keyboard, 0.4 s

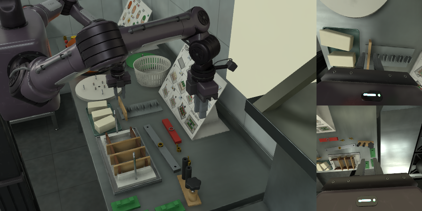R 116 616 831, 0 100 0, 35 0 -94, 24. L -205 927 1384, 0 100 0, 94 0 33, 24. Base. Camera 1008, -1 58 81, 100 2 0

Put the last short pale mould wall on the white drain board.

L> f24 s1
